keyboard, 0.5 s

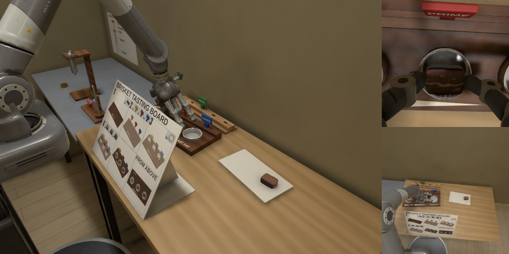R -93 573 987, 15 98 10, 68 -3 -73, 46, tips 0 -36 176, 30 107 171, 0 33 178, -30 111 168. Base. Camera 651, -1 54 84, 100 1 0

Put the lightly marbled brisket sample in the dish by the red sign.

> a1 f11 x15
